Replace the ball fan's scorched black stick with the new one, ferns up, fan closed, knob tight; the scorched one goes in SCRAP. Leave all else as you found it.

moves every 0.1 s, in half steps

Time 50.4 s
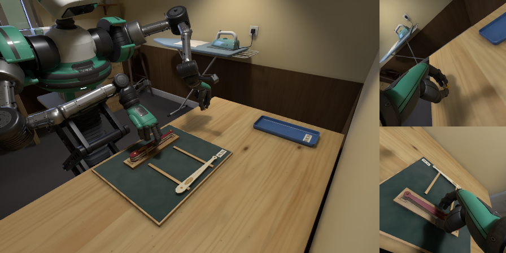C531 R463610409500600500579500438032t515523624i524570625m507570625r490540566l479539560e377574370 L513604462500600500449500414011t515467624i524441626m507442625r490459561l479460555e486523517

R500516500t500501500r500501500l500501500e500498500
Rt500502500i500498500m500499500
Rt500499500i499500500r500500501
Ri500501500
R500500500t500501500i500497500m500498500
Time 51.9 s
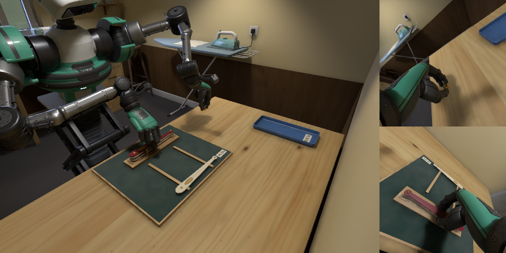C531 R463613408500600500578500438017t515529624i524560625m506561625r490540564l479539557e377574370 L513604462500600500449500414011t515467624i524441626m507442625r490459561l479460555e486523517

Rt500504500r500501498l500500498
R500494500500502500500e506488495
R500494500e507480493
R500492500e507478493
R499492501
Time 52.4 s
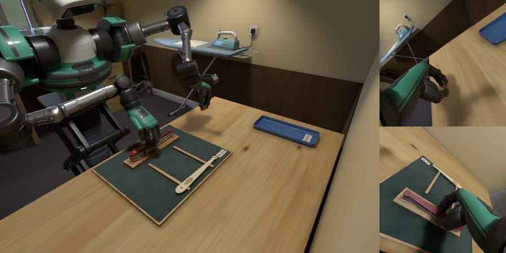C531 R463611408500600500578500437017t515528625i524559625m506560625r490541562l479539556e378571369 L513604462500600500449500414011t515467624i524441626m507442625r490459561l479460555e486523517

R497490500
R497486500
R500480500
R500486500
hold
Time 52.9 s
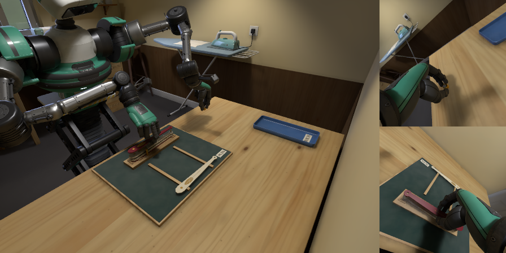C531 R463608408500600500578500437017t515528625i524559625m506560625r490541562l479539556e378569368 L513604462500600500449500414011t515467624i524441626m507442625r490459561l479460555e486523517

R500498500
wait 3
Lt501497500i499503499m499500500l500500501
hold
hold
R515500489
